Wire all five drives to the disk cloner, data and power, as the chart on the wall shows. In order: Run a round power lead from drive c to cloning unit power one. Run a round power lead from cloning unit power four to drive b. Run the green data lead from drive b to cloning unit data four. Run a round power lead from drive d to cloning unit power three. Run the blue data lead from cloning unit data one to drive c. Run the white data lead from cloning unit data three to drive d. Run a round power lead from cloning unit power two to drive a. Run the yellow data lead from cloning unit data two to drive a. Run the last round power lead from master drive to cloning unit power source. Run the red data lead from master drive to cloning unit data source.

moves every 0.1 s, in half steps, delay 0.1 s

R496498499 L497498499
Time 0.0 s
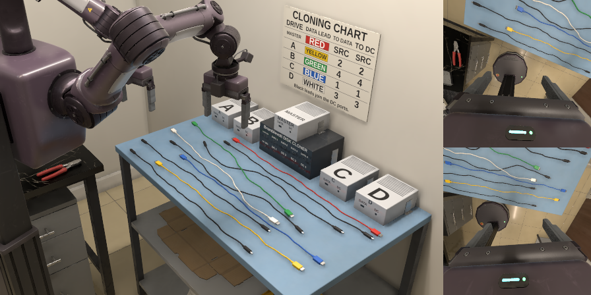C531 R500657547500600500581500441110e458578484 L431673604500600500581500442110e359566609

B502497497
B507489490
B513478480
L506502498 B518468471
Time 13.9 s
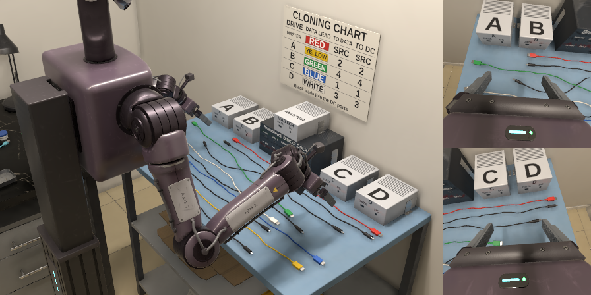C531 R569720550552578535554502416099e482700472 L476719670552576539560500420110e381701604

R546516486503550514500
R552518484502556516488
R553520483502558516500
R553518483501558515488
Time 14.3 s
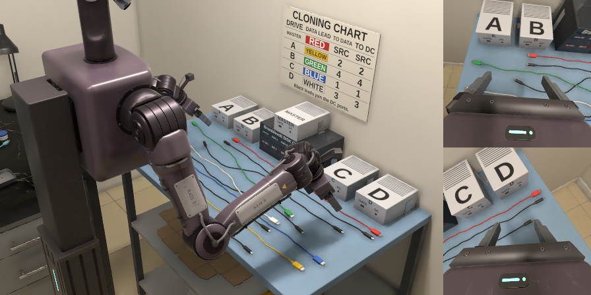C531 R580724547552584516518508402074e487700480 L476719670552576539560500420110e381701604

R555518481498560513500
R555518483496560512488
R555518483495558510500
R555518483495558510488
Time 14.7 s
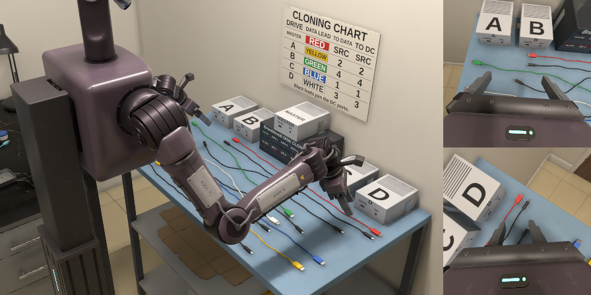C531 R593729543545589492472506404050e500695488 L476719670552576539560500420110e380701604

R553518483497558510500
R552518486498558505491
R548516485499552503500
R540512488498544501497
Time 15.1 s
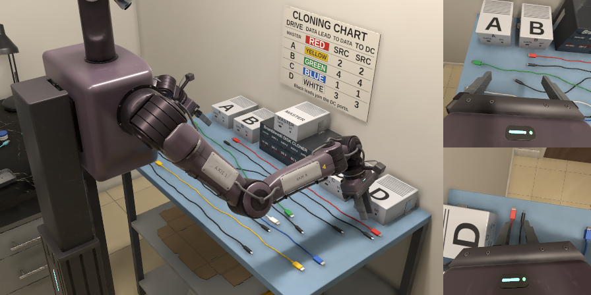C531 R605734540531591472433500426029e514685499 L477719670551576539560500420110e380701604

R527508493500530500500
R515504495500518500500
R505500496500508500500
hold
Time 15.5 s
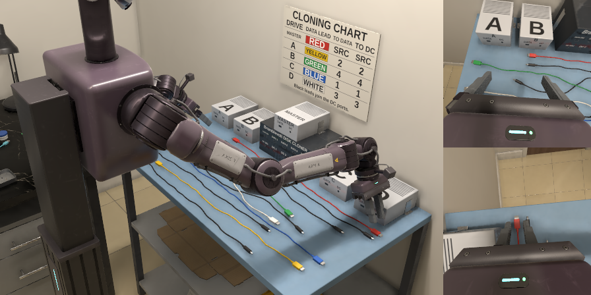C531 R611736538524591466419499441026e521676508 L477719670552576539560500420110e380701604

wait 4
R496498499
hold
hold
hold
R497510499
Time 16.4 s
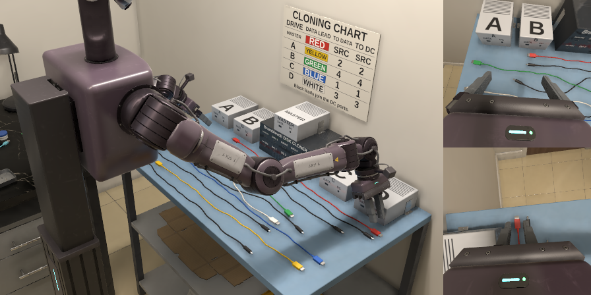C531 R611736538524591466419499441026e521675508 L476719670552576539560500420110e380701604

R497522499
R497532499
R497538499501500497500
R497532499
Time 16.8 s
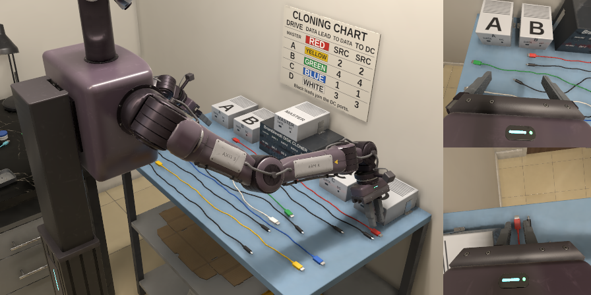C531 R611741538524591466419499441026e521675510 L476719670552576539560500420110e380701604

R496522499
R496512499
R495508498
R497504497
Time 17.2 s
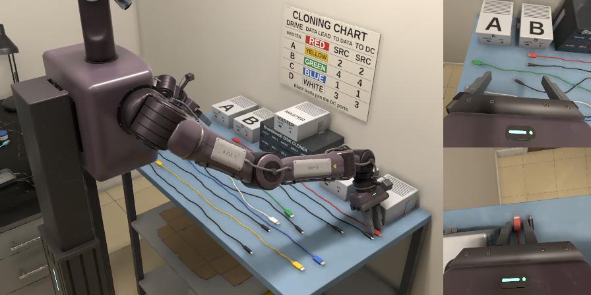C531 R611746538525591466419500441026e521674512 L476719670552576539560500420110e380701604

R497500499
hold
R497496499500500500475
hold
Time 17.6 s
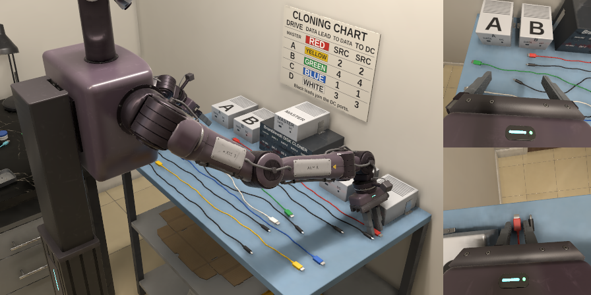C531 R611747538525591466419500441026e521674513 L476719670552576539560500420110e380701604

hold
hold
hold
hold
